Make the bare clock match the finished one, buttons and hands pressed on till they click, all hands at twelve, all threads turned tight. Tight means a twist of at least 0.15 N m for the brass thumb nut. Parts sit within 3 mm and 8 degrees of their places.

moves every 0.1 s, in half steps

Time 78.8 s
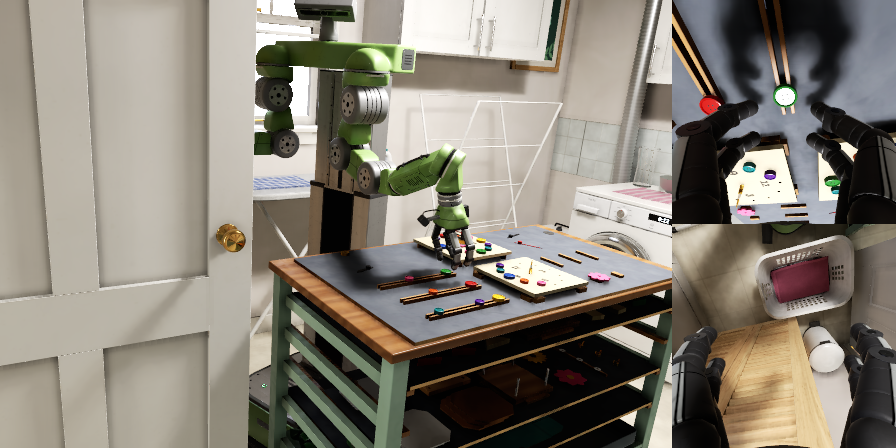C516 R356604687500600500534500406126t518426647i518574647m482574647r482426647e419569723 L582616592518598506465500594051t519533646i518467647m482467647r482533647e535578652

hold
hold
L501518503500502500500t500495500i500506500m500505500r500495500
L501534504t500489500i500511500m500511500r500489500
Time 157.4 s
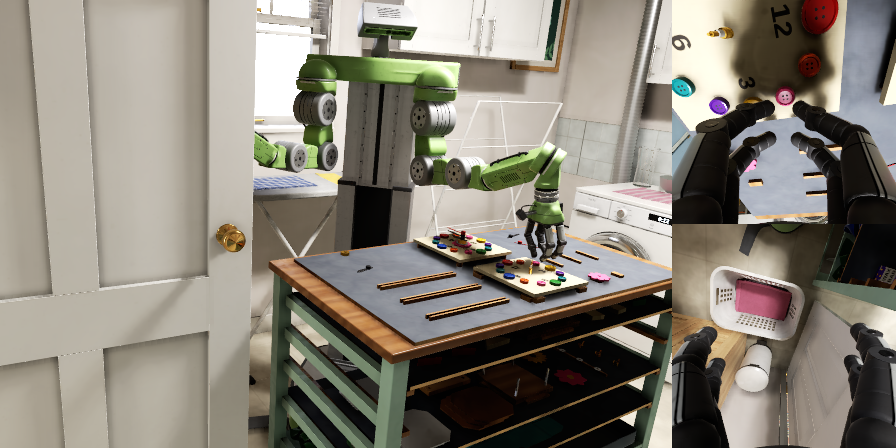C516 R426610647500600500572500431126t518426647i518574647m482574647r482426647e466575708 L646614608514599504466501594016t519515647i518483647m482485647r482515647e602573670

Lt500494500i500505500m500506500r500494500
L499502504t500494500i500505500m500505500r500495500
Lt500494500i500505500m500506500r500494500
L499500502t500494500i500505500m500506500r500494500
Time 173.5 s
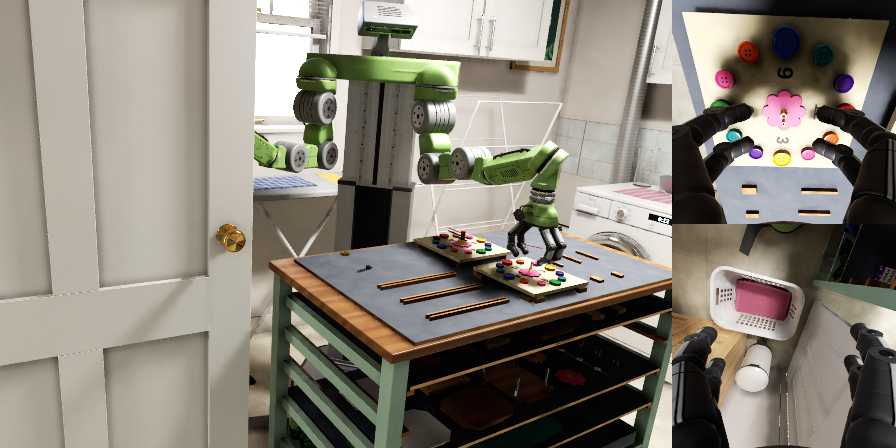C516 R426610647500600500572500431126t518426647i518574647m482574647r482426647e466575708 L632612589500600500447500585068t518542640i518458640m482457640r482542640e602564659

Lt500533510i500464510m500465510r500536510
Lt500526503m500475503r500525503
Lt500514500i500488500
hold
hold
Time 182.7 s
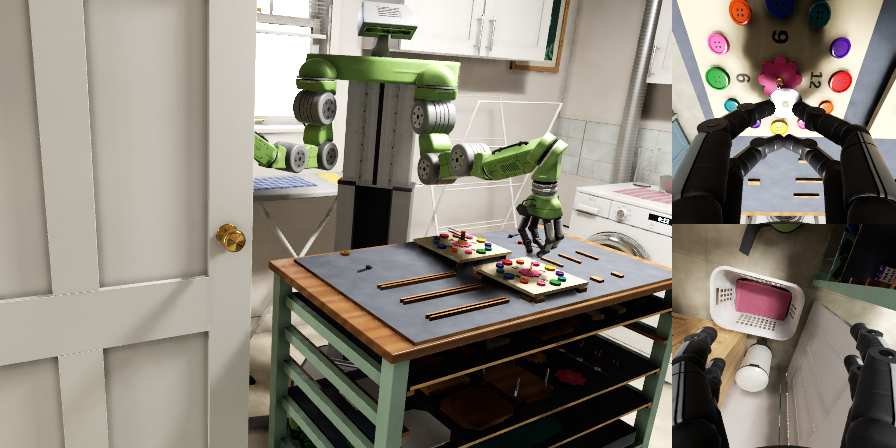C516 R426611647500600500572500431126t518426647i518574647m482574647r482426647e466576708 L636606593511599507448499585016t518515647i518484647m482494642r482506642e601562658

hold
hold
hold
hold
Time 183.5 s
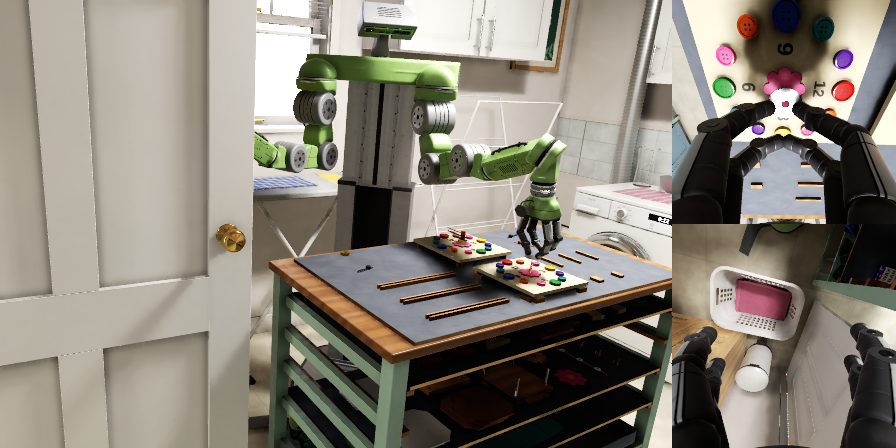C516 R426611647500600500572500431126t518426647i518574647m482574647r482426647e466575708 L635607592510599507448500586016t518515647i518484647m482494642r482506642e601562658

hold
hold
hold
L499504502
L499508502
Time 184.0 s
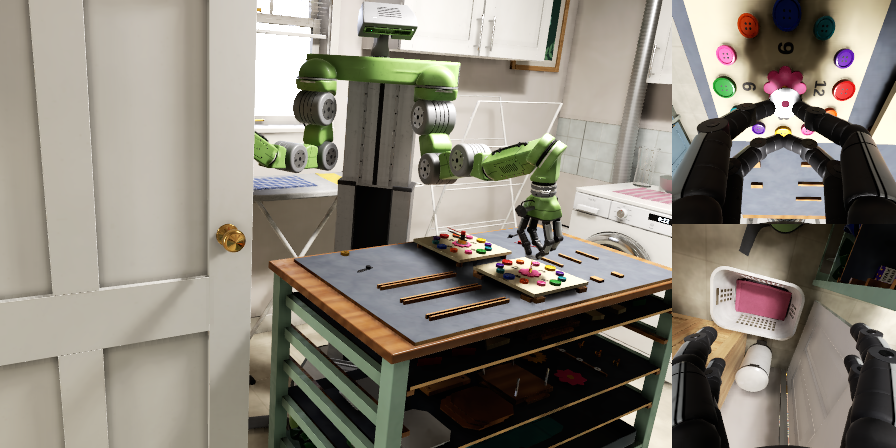C516 R426610647500600500572500431126t518426647i518574647m482574647r482426647e466575708 L636607591510599507448500586016t518515647i518484647m482494642r482506642e601562658

L499516502
L499520502
L499524502
L499522502
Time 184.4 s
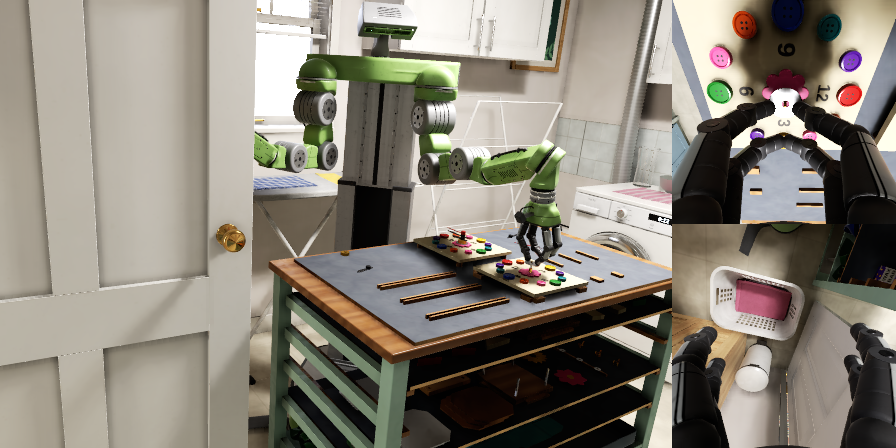C516 R426610647500600500572500431126t518426647i518574647m482574647r482426647e466575708 L636611591510599507448500586016t518515647i518484647m482494642r482506642e601564658

L499514502
L499506504
L497504503
L499504502
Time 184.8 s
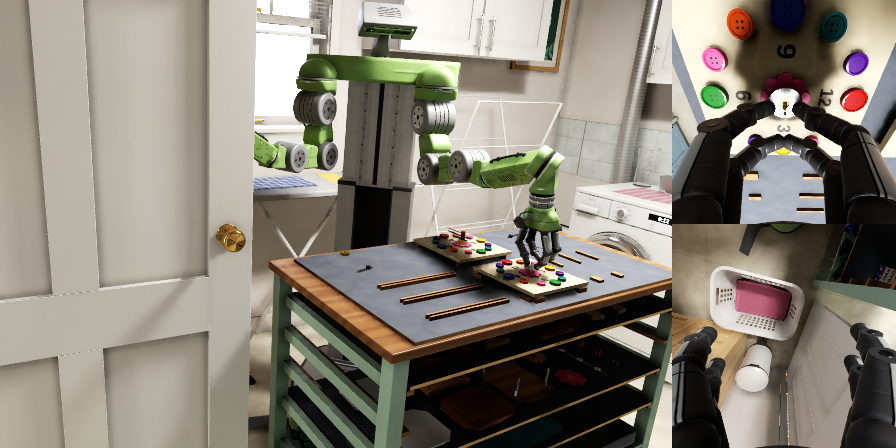C516 R426610647500600500572500431126t518426647i518574647m482574647r482426647e466575708 L636614591510599507448500585016t518515647i518484647m482494642r482506642e601566658

L499502502
hold
hold
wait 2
L499504502
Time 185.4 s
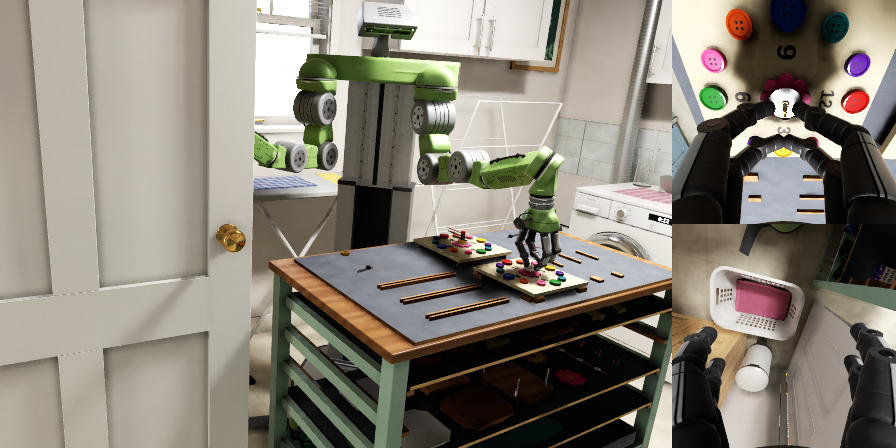C516 R426610647500600500572500431126t518426647i518574647m482574647r482426647e466575708 L636614591510599507448500586016t518515647i518484647m482494642r482506642e601566658

L499508502
L499510502
L499506502
hold
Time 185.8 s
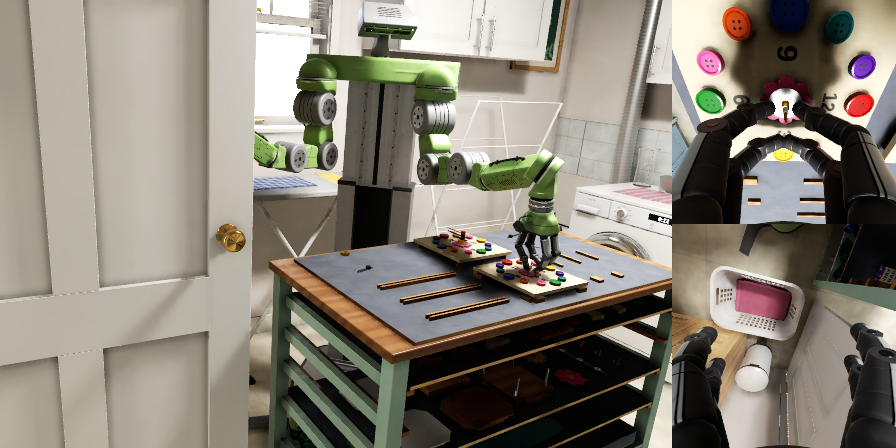C516 R426610647500600500572500431126t518426647i518574647m482574647r482426647e466575708 L636616591511599507448500586016t518515647i518484647m482494642r482506642e601567658

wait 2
Lt500487495i500518492m500505498r500495498
Lt500495497i500509496m500497501r500503501
Lt500503499i500499499m500488504r500512504
Lt500506500i500495500m500485504r500515504
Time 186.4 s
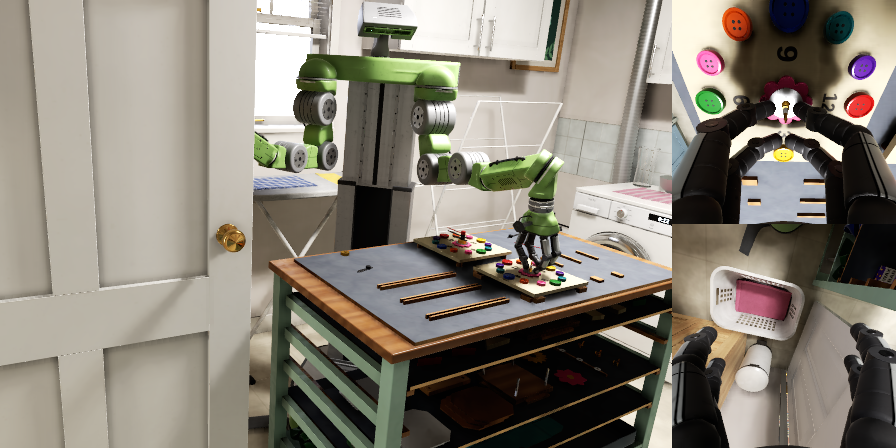C516 R426610647500600500572500431126t518426647i518574647m482574647r482426647e466575708 L636616591510599507448500585017t518516646i518484646m482489644r482512644e601568658

Lt500507500i500494500
L499496504t500505501i500493501
Li500494501
Li500498500
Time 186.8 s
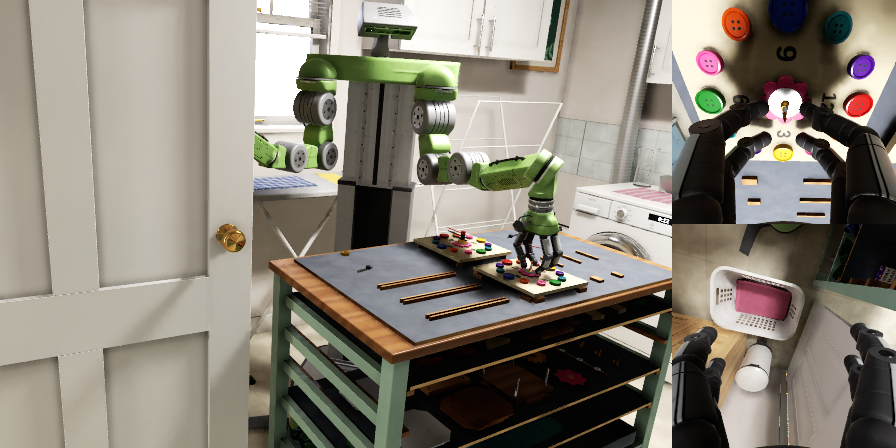C516 R426610647500600500572500431126t518426647i518574647m482574647r482426647e466575708 L635616591510599507448500586030t518522647i518477647m482479646r482521646e601568658

L499496502t500499500i500501500
L499478502
L499460502
L499452502
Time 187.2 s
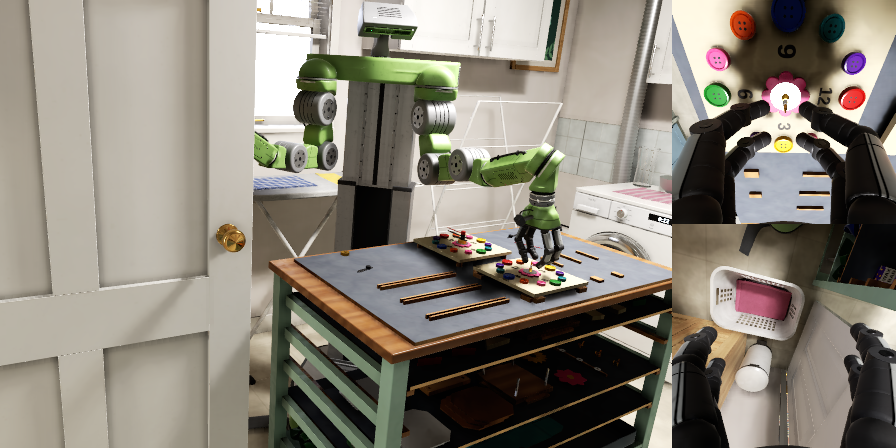C516 R426610647500600500572500431126t518426647i518574647m482574647r482426647e466575708 L636611591511599506448500586027t518522647i518478647m482479646r482521646e601565658

L499458504
L501474504
hold
L499498502
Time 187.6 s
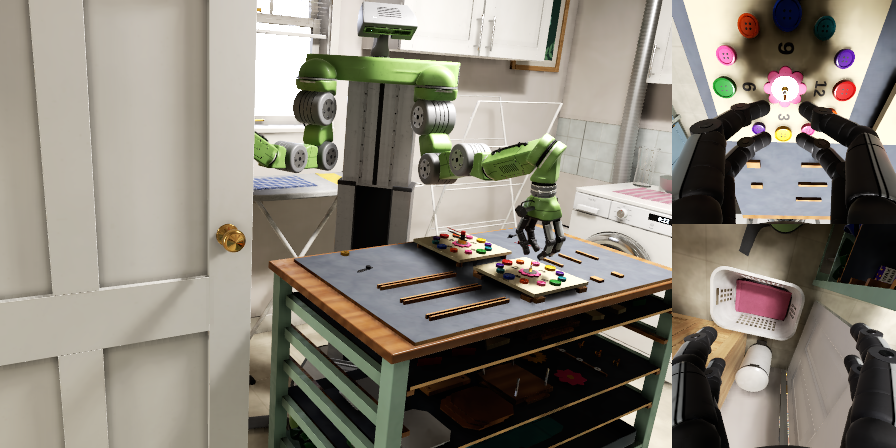C516 R426610647500600500572500431126t518426647i518574647m482574647r482426647e466575708 L636607591510599506448500585027t518522647i518478647m482479646r482521646e601561658

hold
Lm500499500
Lt500508502i500493502m500492502r500508502
Lt500525505i500476505m500475505r500525505
Lt500541503i500458503m500458503r500542503
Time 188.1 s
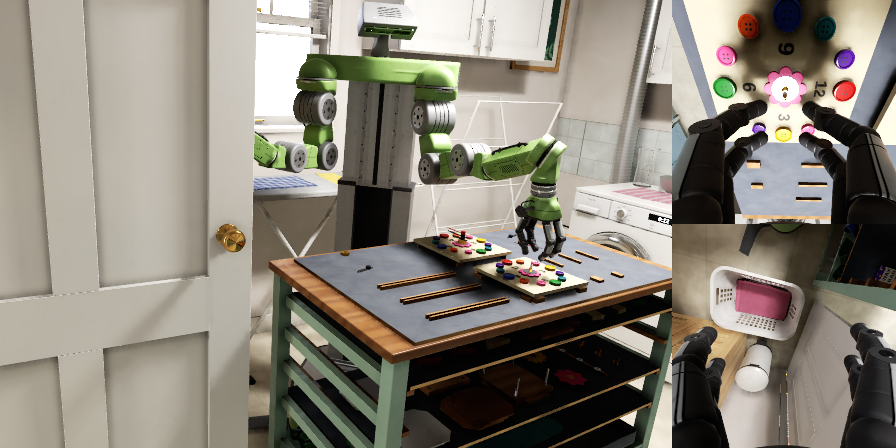C516 R426610647500600500572500431126t518426647i518574647m482574647r482426647e466575708 L636607591510599507448500586042t518530649i518472649m482471649r482529649e601561658

Lt500541498i500455498m500456498r500544498
Lt500529495i500468495m500468495r500532495
Lt500515496
hold
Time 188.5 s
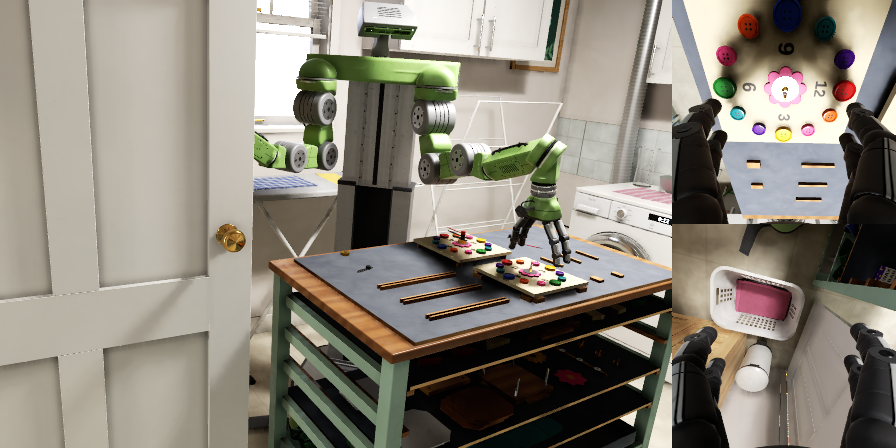C516 R426610647500600500572500431126t518426647i518574647m482574647r482426647e466575708 L636607591510599507448500586126t518572647i518428647m482428647r482572647e601561658

hold
hold
L479494505t500494500i500502500m500503500r500497500
L458490506t500487500i500508500m500508500r500492500
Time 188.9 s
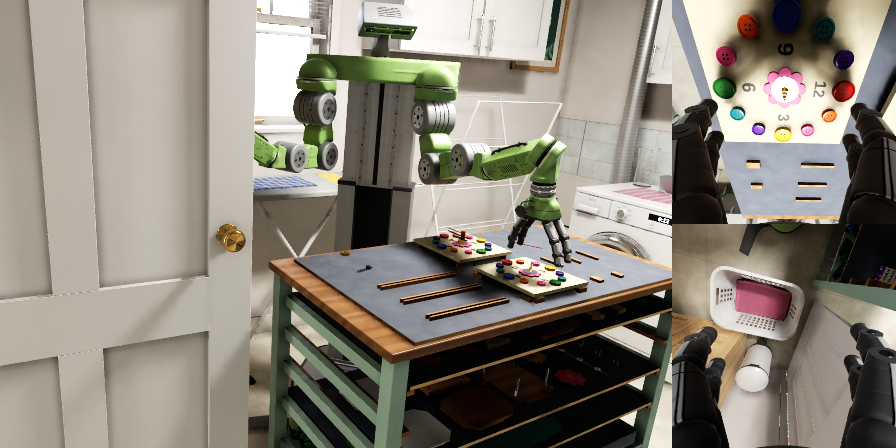C516 R426610647500600500572500431126t518426647i518574647m482574647r482426647e466575708 L634607591510599507448500586126t518573647i518427647m482427647r482573647e601561658

L445490506498498499500i500512500m500512500r500488500
L440492507500496500500t500491500i500511500m500511500r500489500
L433498508499496502500t500494500i500511500m500511500r500489500
L426504510499496502500t500495500i500511500m500511500r500489500
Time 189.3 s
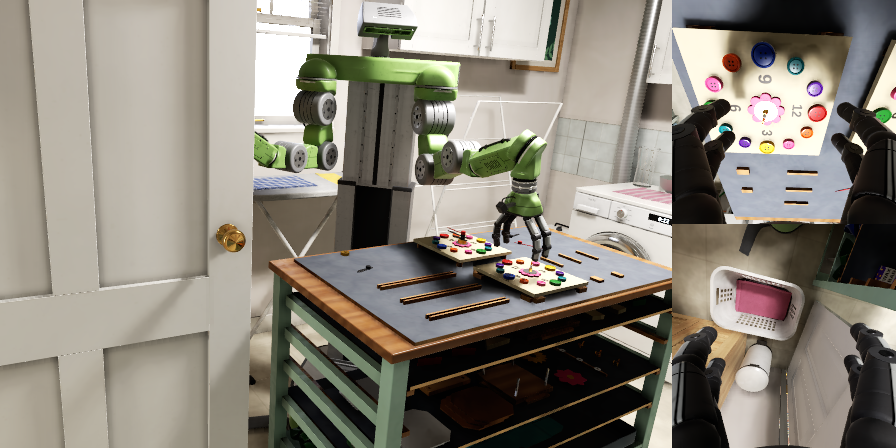C516 R426611647500600500572500431126t518426647i518574647m482574647r482426647e466575708 L622605592510599506446501584103t518559647i518440647m482440647r482560647e595560661

L422508511499496502500t500496500i500511500m500511500r500489500
L423508509499496502500t500495500i500511500m500511500r500489500
L423506509499496502500t500494500i500511497m500511497r500489497
L423508509501496503500t500492500i500511493m500511493r500489493
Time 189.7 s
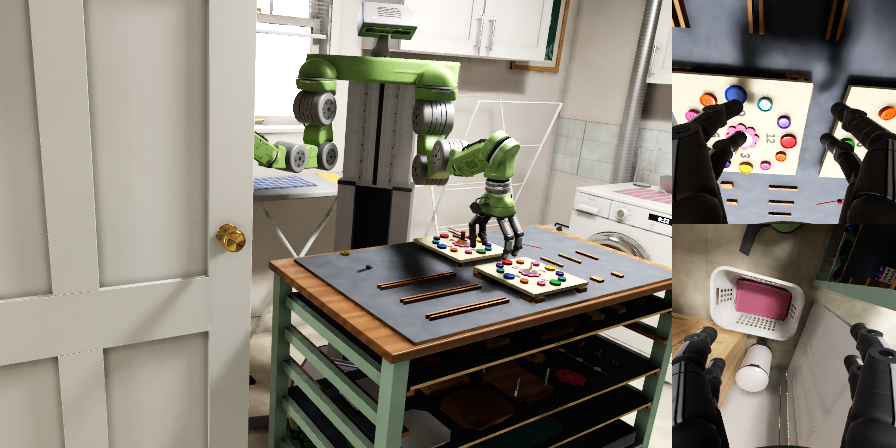C516 R426610647500600500572500431126t518426647i518574647m482574647r482426647e466575708 L606607594510599506444501583083t518553647i518454647m482453646r482547646e588561665

L423508509501494503500t500492499i500512487m500512487r500488487
L422508511499494502500t500491497i500512486m500512486r500488486
L424506511499496502500t500491493i500511490m500511490r500489490
L425508514499496502500t500491490i500510495m500510495r500490495
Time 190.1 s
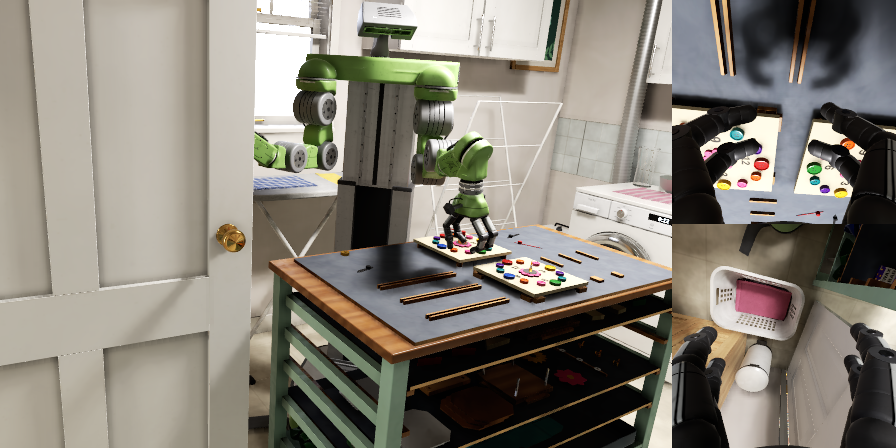C516 R426611647500600500572500431126t518426647i518574647m482574647r482426647e466575708 L590609596509599506441500581057t518542644i518469632m482469632r482531632e582562668

L424508518499494502500t500490488i500503499m500503499r500497499
L425508520499494502500t500489490i500504500m500504500r500496500
L426508523499494502500t500491494
L428508525499494502500t500493497
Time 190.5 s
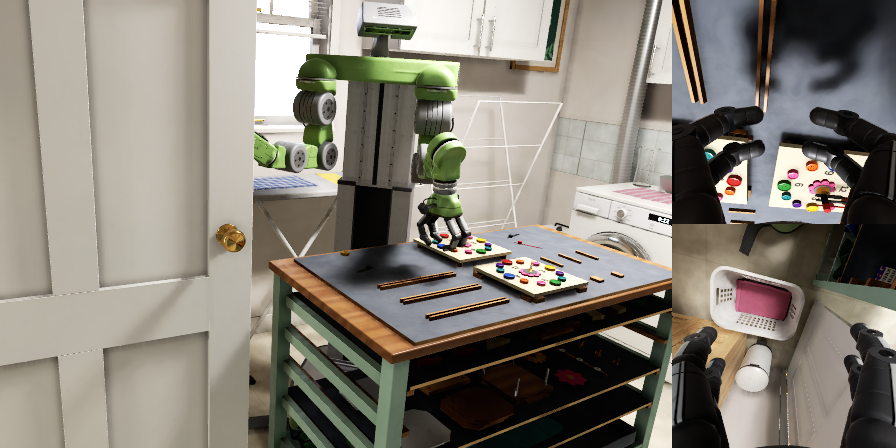C516 R426611647500600500572500431126t518426647i518574647m482574647r482426647e466575708 L574611599508600505438501578038t518529632i518475631m482474631r482526631e576566671

L428508530499494502500t500504502i500503499m500503499r500497499
L429506532t500498498i500507497m500508497r500492497
L431508535501496503500t500499499i500502499m500502499r500498499
L432508538501494503500t500493497i500505498m500505498r500495498
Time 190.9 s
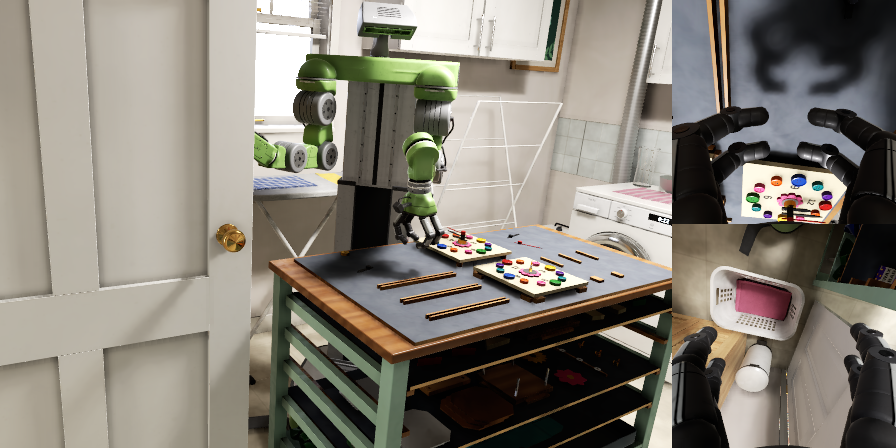C516 R426611648500600500572500431126t518426647i518574647m482574647r482426647e466575708 L561612605507600505436501577033t518528631i518479629m482479629r482521629e572570675

L434508538499494502500t500497500i500497501m500496501r500504501
L434506538499494502500
L432508538i500496502m500496502r500504502
L432508538500496500500
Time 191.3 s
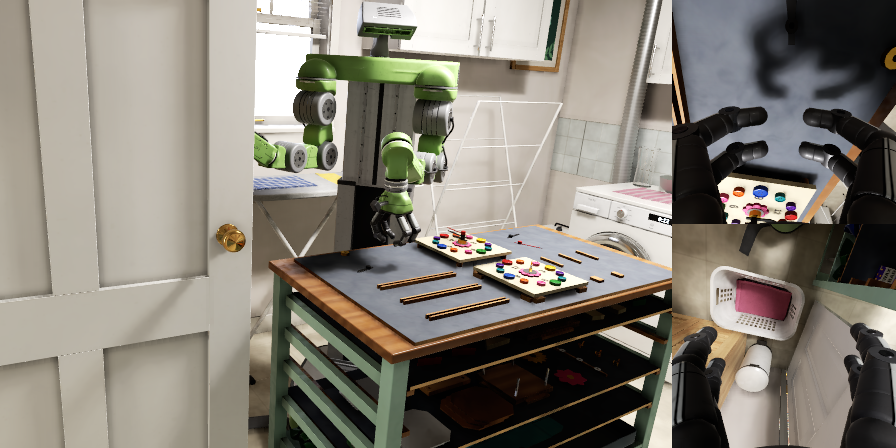C516 R426611648500600500572500431126t518426647i518574647m482574647r482426647e466575708 L544614613506600505432501574031t518524630i518477630m482477630r482523630e568573679

L432508538500496500500
L434508538501494503500
L434508536
L434510536499496502500
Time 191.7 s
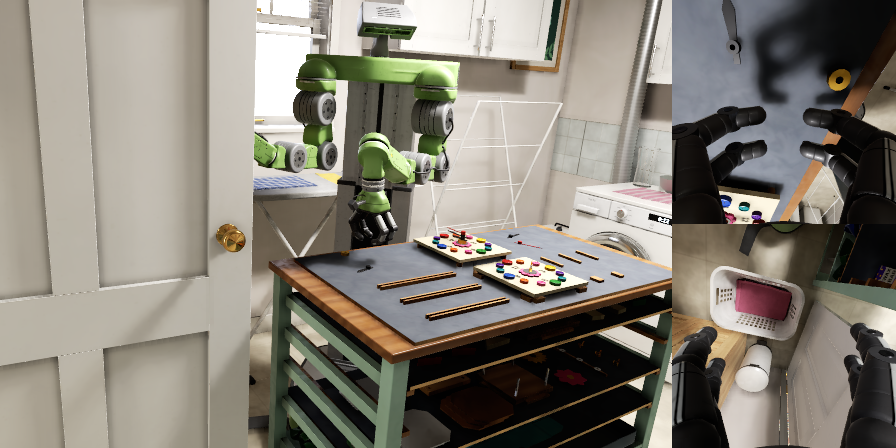C516 R426611648500600500572500431126t518426647i518574647m482574647r482426647e466575708 L530616621506600505430500571032t518524630i518476631m482476631r482524631e564574682

L444514531
L455520527499498502500
L463522521499498502500
L471522517
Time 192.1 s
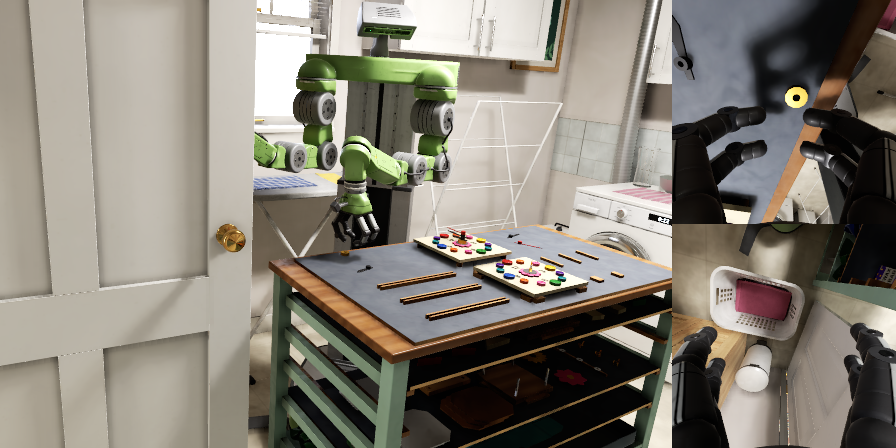C516 R426611648500600500572500431126t518426647i518574647m482574647r482426647e466575708 L519620626506600505429501570032t518524630i518476631m482476631r482524631e560576684

L483514511499498502500
hold
hold
hold
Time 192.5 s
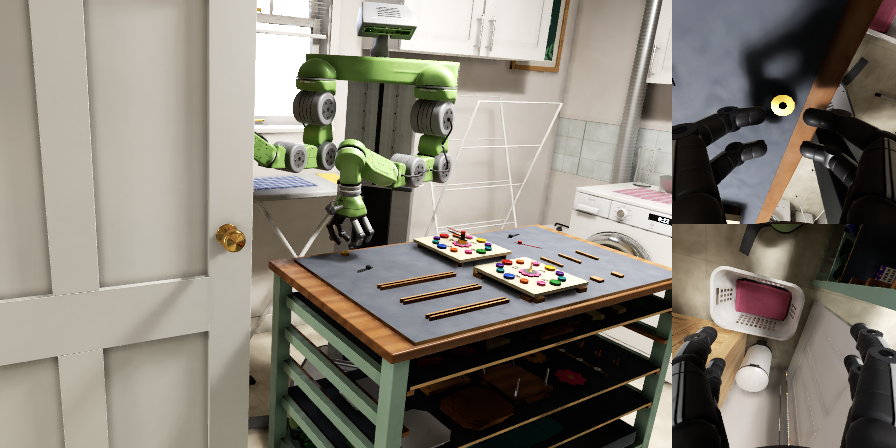C516 R426611648500600500572500431126t518426647i518574647m482574647r482426647e466575708 L517622627505600505428500569032t518524630i518476631m482476631r482524631e560577684

hold
hold
L504498501
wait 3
L503510503
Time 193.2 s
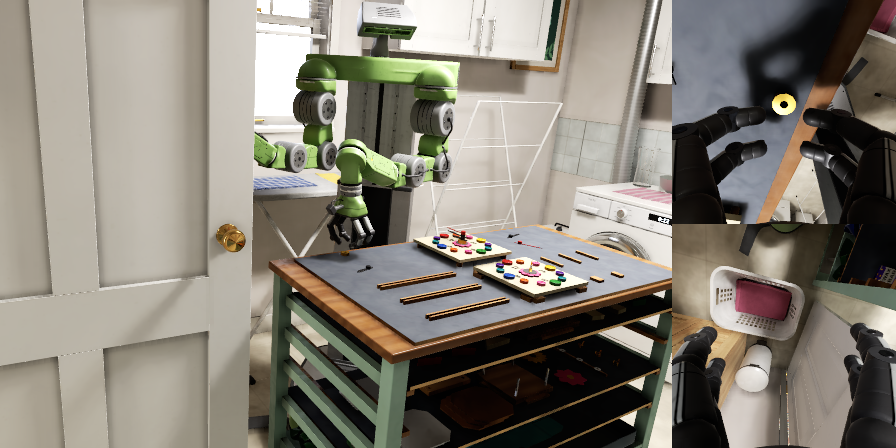C516 R426611648500600500572500431126t518426647i518574647m482574647r482426647e466575708 L517622627505600505428500569032t518524630i518476631m482476631r482524631e560577684

L505522504
L503528503
L502524501
L502518501
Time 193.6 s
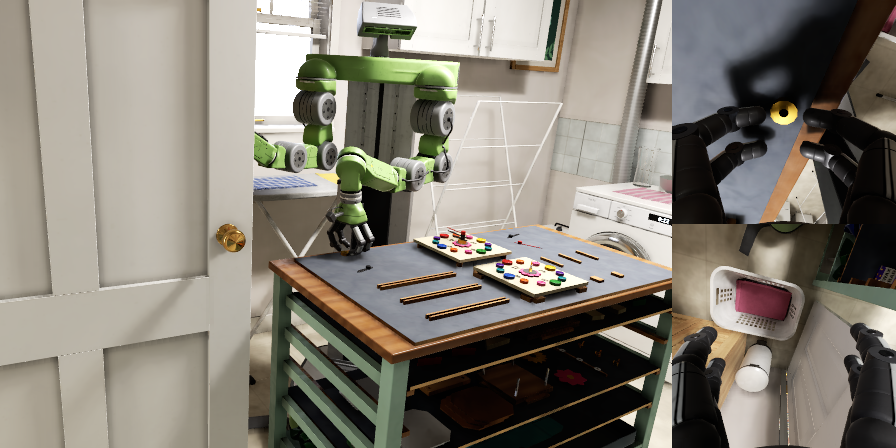C516 R426611648500600500572500431126t518426647i518574647m482574647r482426647e466575708 L517628627505600505428500569032t518524630i518476631m482476631r482524631e560580685

L504512501
hold
hold
L501504503t500496500i500502500m500503500r500497500
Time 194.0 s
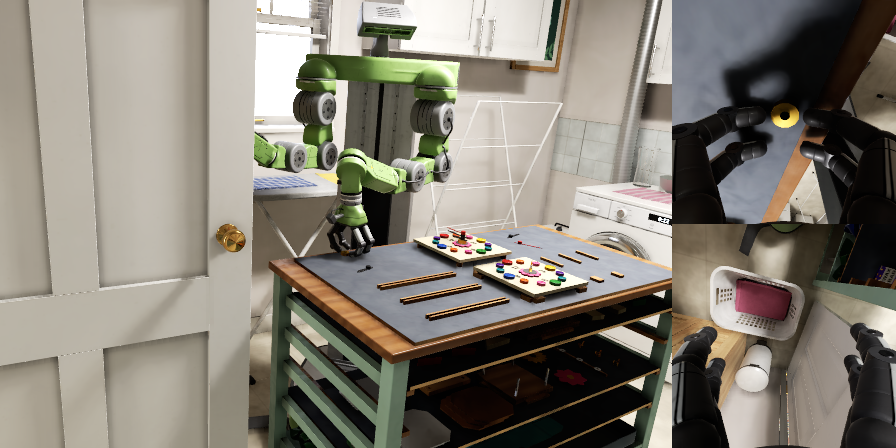C516 R426611648500600500572500431126t518426647i518574647m482574647r482426647e466575708 L517629627505600504428500569031t518524630i518476630m482476631r482524631e561581685

Lt500490500i500508500m500509500r500491500
Lt500488501i500512501m500512500r500488500
L501502503t500494501i500508501m500508500r500492500
L503502503t500500498i500506497m500505497r500495497
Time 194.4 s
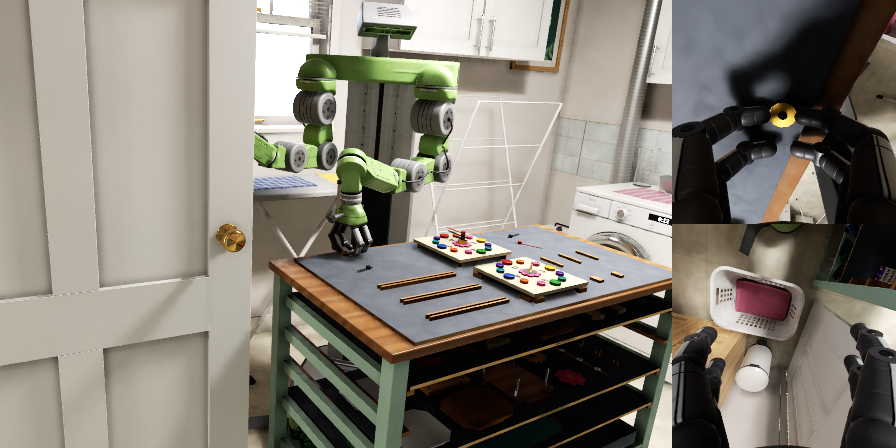C516 R426611648500600500572500431126t518426647i518574647m482574647r482426647e466575708 L517628627504600504428501569020t518516632i518480632m482486631r482514631e560581685

L503504503503500499500t500495494i500514491m500509492r500491492
Lt500490491i500519487m500514489r500486489
Lt500489493i500516490m500511492r500489492
Lt500485494i500520490m500510496r500490496
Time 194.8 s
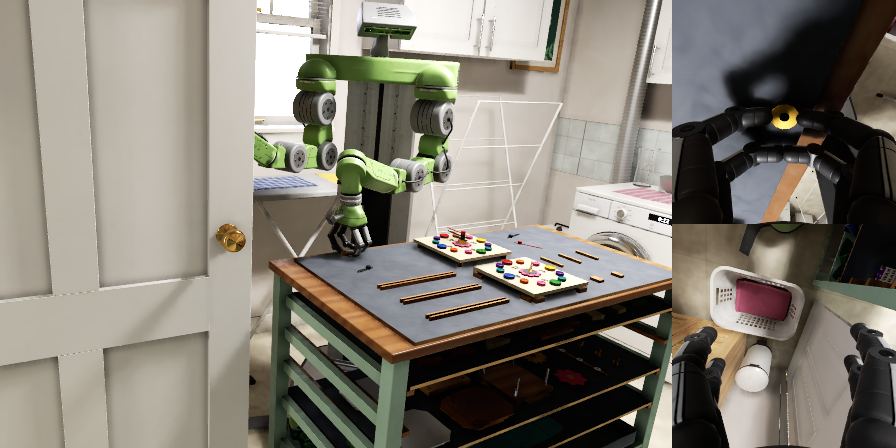C516 R426611647500600500572500431126t518426647i518574647m482574647r482426647e466575708 L517629627505600505428500569019t518517629i518482629m482493624r482507624e560581685

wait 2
Li500521488
hold
L502500501
L502490501
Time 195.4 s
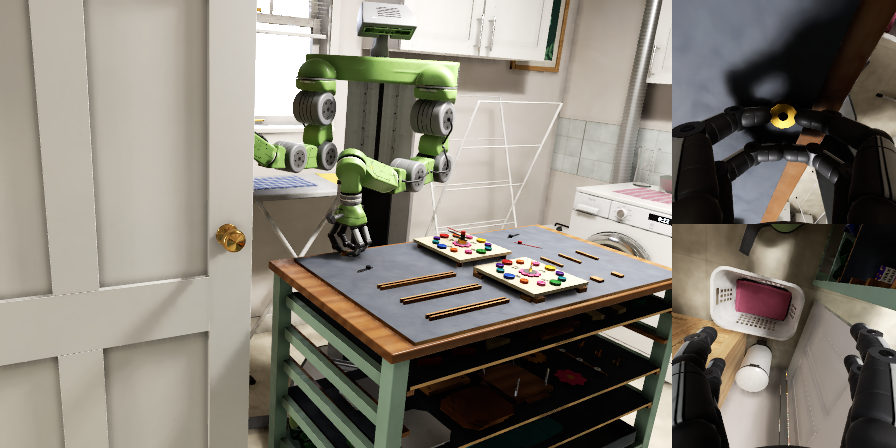C516 R426611648500600500572500431126t518426647i518574647m482574647r482426647e466575708 L517629627505600505428500569019t518516630i518481630m482494626r482506626e560581685

L508476501
L532468492500494500500e511488498
L563470484500486500500e523494500
L593476475500476500500e534496501
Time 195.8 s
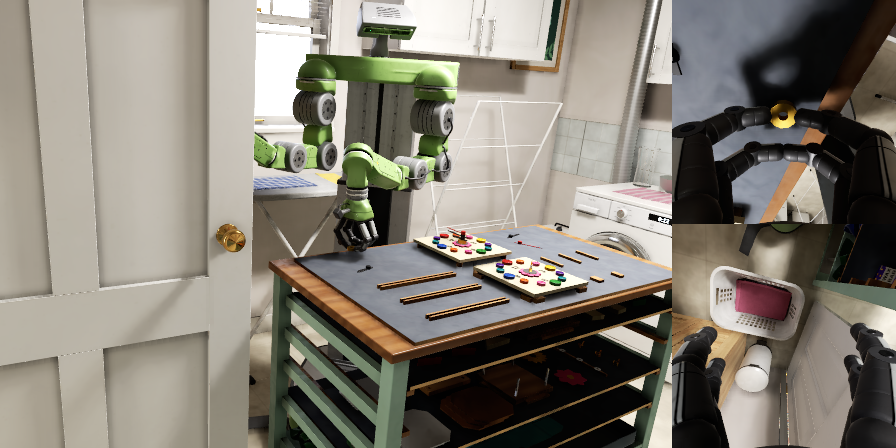C516 R426611648500600500572500431126t518426647i518574647m482574647r482426647e466575708 L523624626505600505425500566019t518516630i518481630m482494626r482506626e563579685

L612480469500470500500e538500501
L621484468500464500500e537504496
L622484466501460498500e535504491
L620484466501458498500e532498486
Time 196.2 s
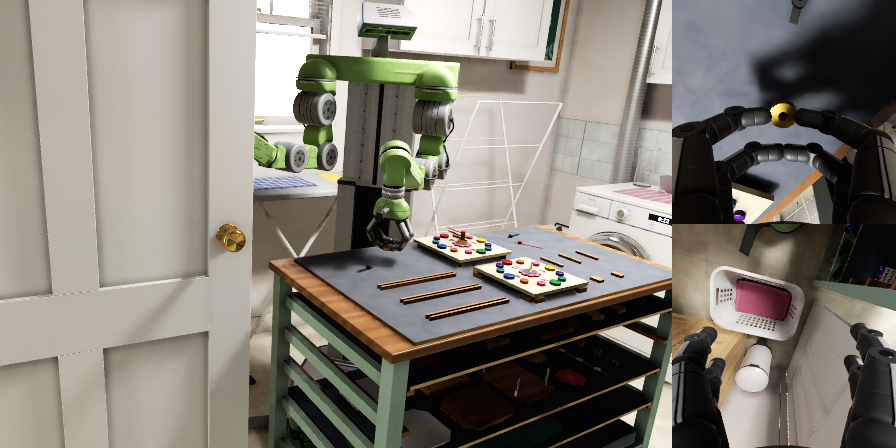C516 R426611648500600500572500431126t518426647i518574647m482574647r482426647e466576708 L547620619503600506411499545019t518516630i518481630m482494626r482506626e571579685

L618486465499458497500e531494485
L616486464498456499500e531492479
L618484465499454497500e533490473
L619482468501454498500e534486470
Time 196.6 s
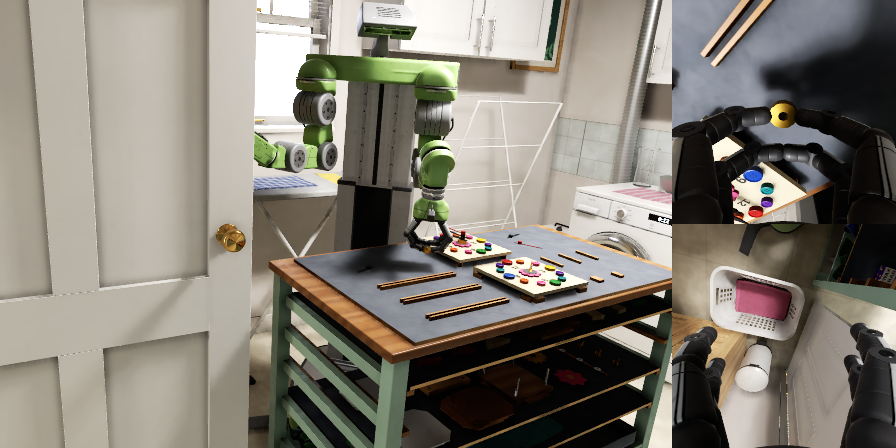C516 R426611648500600500572500431126t518426647i518574647m482574647r482426647e466575708 L571617612501600507401500515019t518516630i518481630m482494626r482506626e578577681

L618480467501454498500
L616482464499454497500
L617482463499456497500
L618484465498458499500
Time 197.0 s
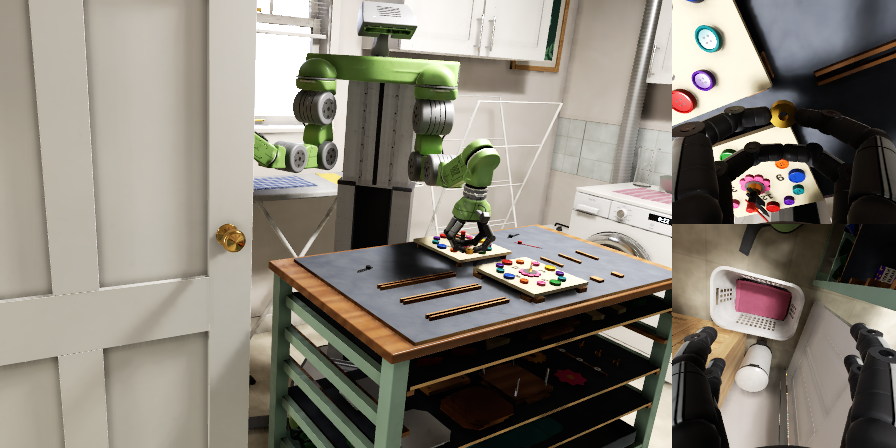C516 R426611647500600500572500431126t518426647i518574647m482574647r482426647e466575708 L596614604499600508402500482019t518516630i518481630m482494626r482506626e586572673

L617482463498462499500
L619482463499464497500
L614484464499468497500
L595494470499476497500
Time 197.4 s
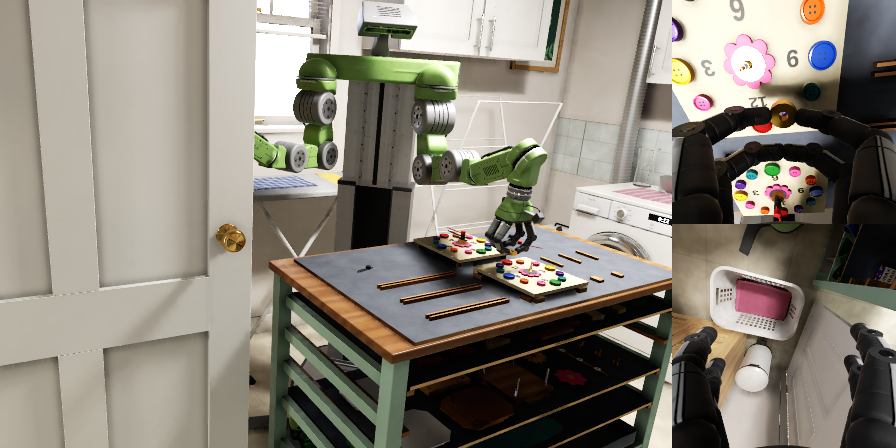C516 R426610647500600500572500431126t518426647i518574647m482574647r482426647e466575708 L620611596496600507410500457019t518516630i518481630m482494626r482506626e597567663

L569502478496486499500
L537502490496494499500
L511498498499498497500
L497496501499500497500
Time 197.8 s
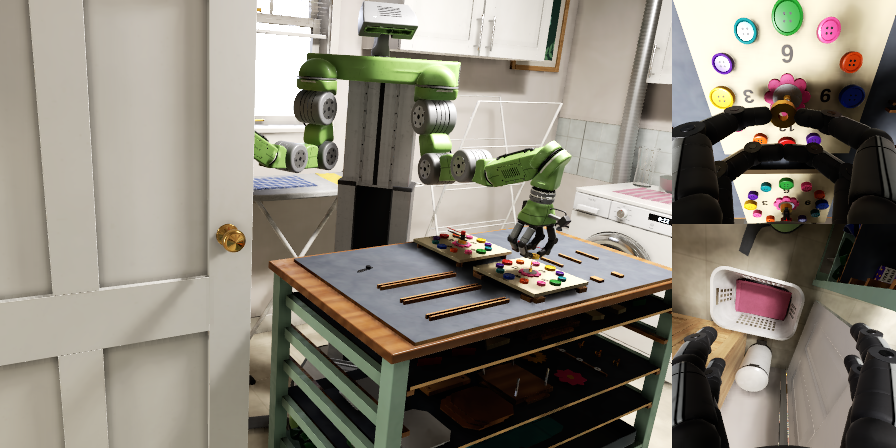C516 R426610647500600500572500431126t518426647i518574647m482574647r482426647e466575708 L630611593496600507413500451019t518516630i518481630m482494626r482506626e603566659

hold
hold
Lt501487492i499522487
hold
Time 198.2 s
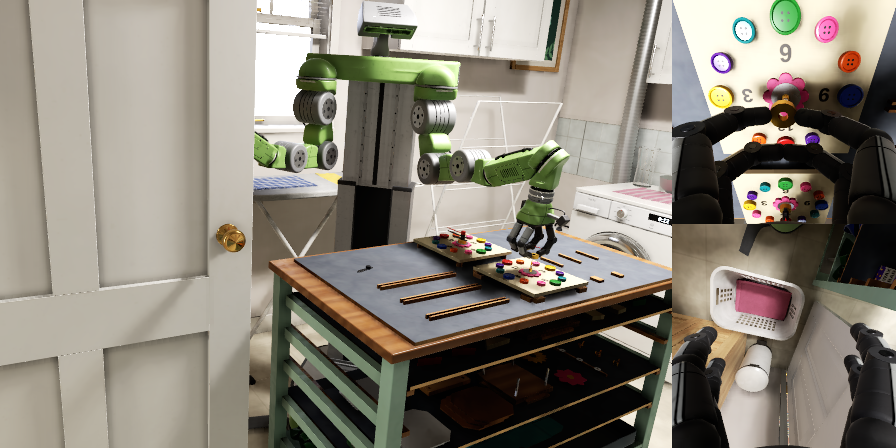C516 R426611647500600500572500431126t518426647i518574647m482574647r482426647e466575708 L630611593497600506413500451019t518516630i518481630m482494626r482506626e603566659

hold
L497498503
hold
hold
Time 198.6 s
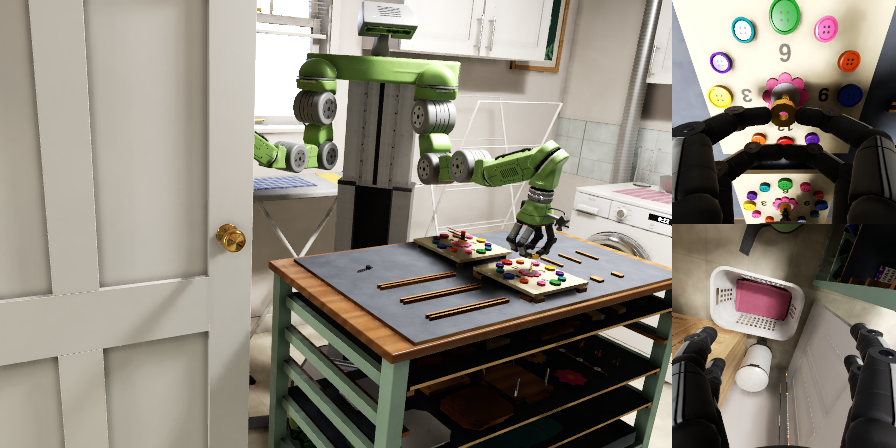C516 R426610647500600500572500431126t518426647i518574647m482574647r482426647e466575708 L629611593497600506413500451019t519516630i518482630m482494626r482506626e602566659

hold
L497502501
L495508502
L495516502
L497520503
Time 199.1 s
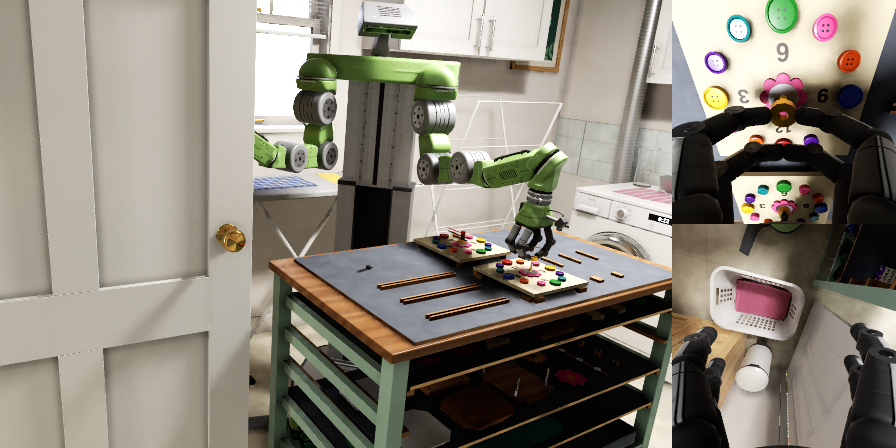C516 R426610647500600500572500431126t518426647i518574647m482574647r482426647e466575708 L629613593497600506413500451019t519516630i518482630m482494626r482506626e602567659

L499522502
L499522502
L501514503
L499508504
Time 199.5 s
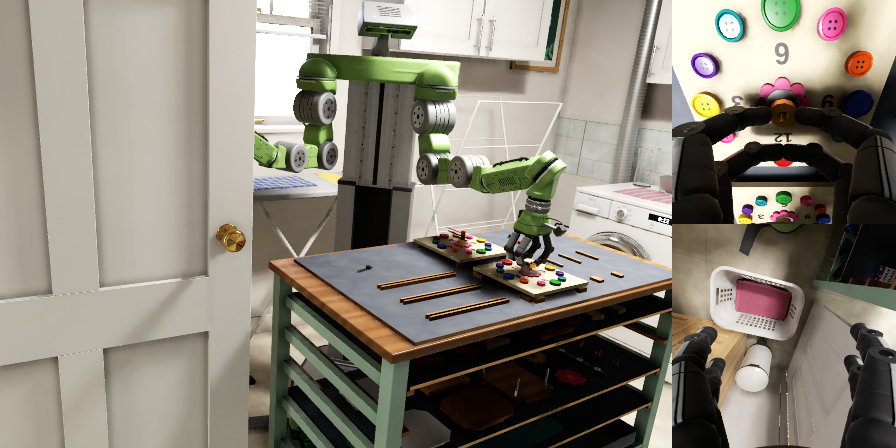C516 R426610647500600500572500431126t518426647i518574647m482574647r482426647e466575708 L629618593497600506413500451019t519516630i518482630m482494626r482506626e602570659

L499504502
L499504502
hold
hold
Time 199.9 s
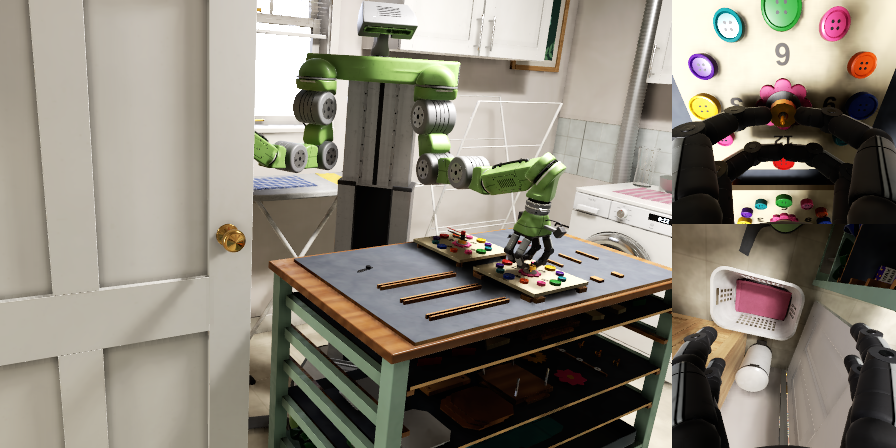C516 R426610648500600500572500431126t518426647i518574647m482574647r482426647e466575708 L629619593497600506413500451019t519516630i518482630m482494626r482506626e602571659

hold
hold
L499500504
L501504504500508500500
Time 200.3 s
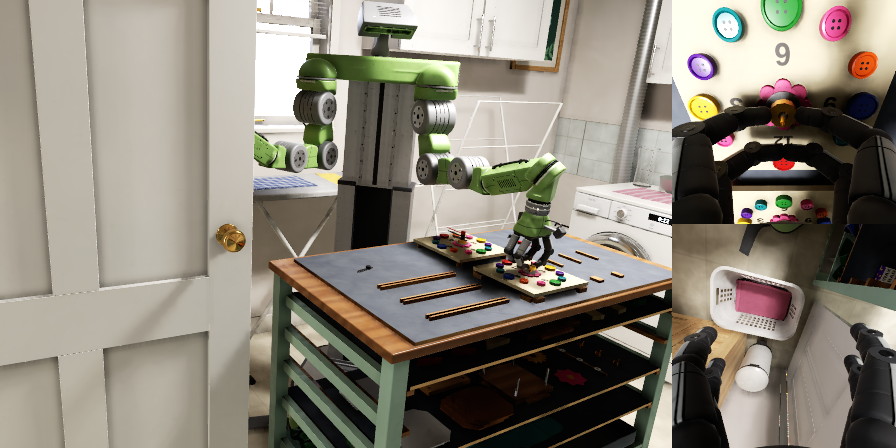C516 R426610647500600500572500431126t518426647i518574647m482574647r482426647e466575708 L629619593497600506412500452019t519516630i518482630m482494626r482506626e602571659

Re499502497 L507502505500548500500e500496500
L513500507500590500500e501504498
L516498503500614500500e501510498
L517498500500620500500
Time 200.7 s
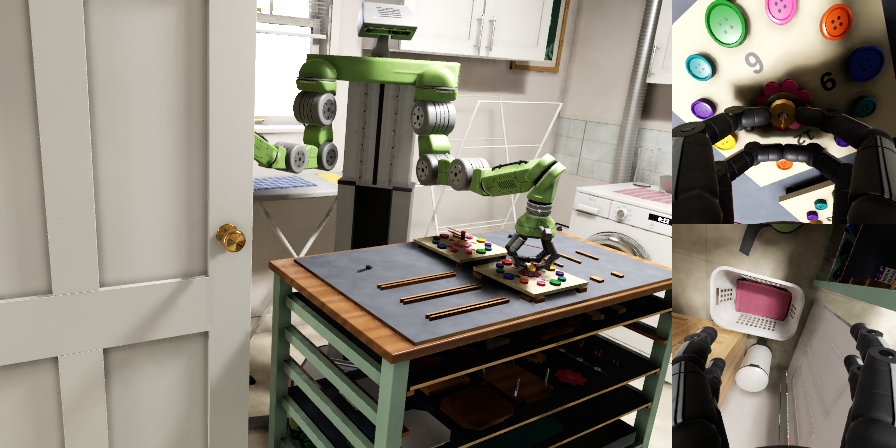C516 R426610648500600500572500431126t518426647i518574647m482574647r482426647e466576708 L632619594501600507401500513019t519516630i518481630m482494626r482506626e602572659

L516498497500620500500
L515498493500620500500
L512498489500620500500
L509498486500622500500e501514496
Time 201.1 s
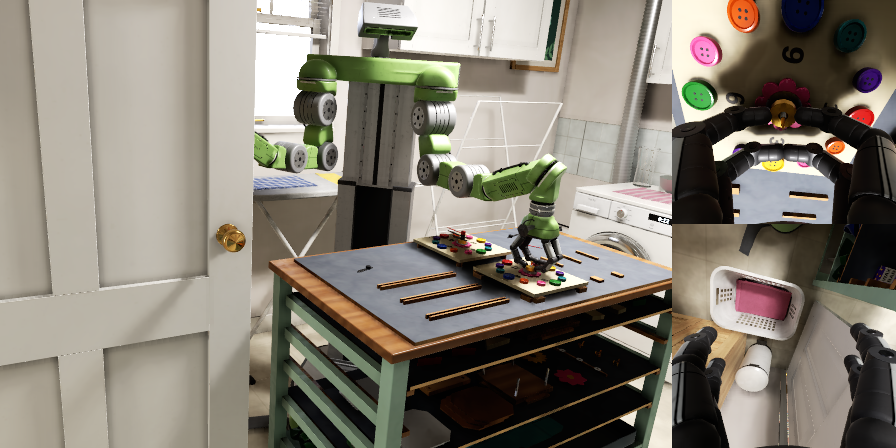C516 R426610647500600500572500431126t518426647i518574647m482574647r482426647e466576707 L635619592506600504445500584019t519516630i518482630m482494626r482506626e603577658

L505498485498620499500
L502498484498620499500
L497498484500620500500
L493498485500620500500
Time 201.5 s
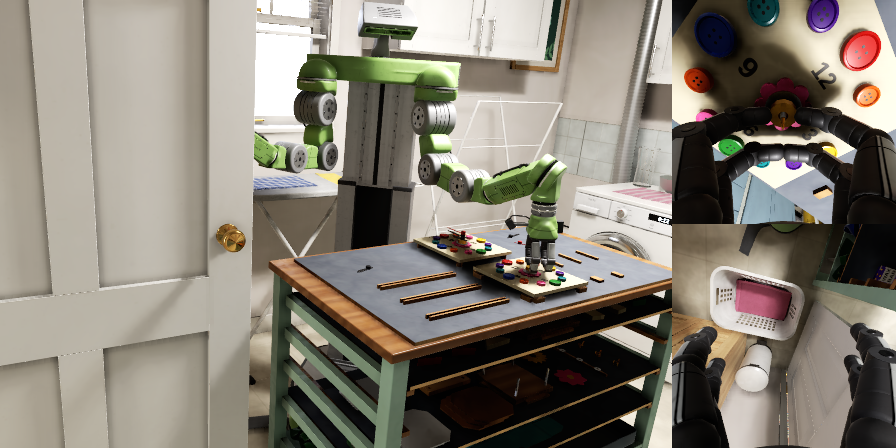C516 R426610647500600500572500431126t518426647i518574647m482574647r482426647e466576708 L636620588507600498528500596019t519516630i518482630m482494626r482506626e603580657

L488498485500622500500
L486498486500622500500
L484498490500620500500
L481498493498620499500
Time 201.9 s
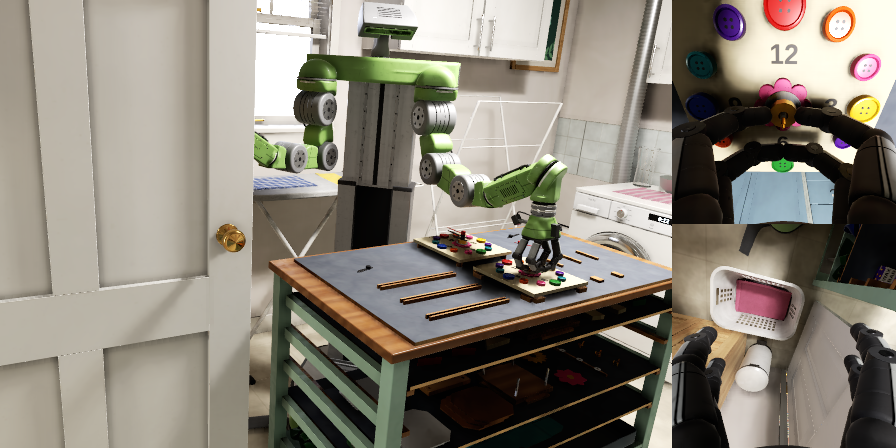C516 R426610647500600500572500431126t518426647i518574647m482574647r482426647e466576708 L634620585503600494591500541018t519516630i518482630m482494626r482506626e604584656

L480498497498620499500
L480498502500620500500
L481498506500620500500
L482498509500620500500
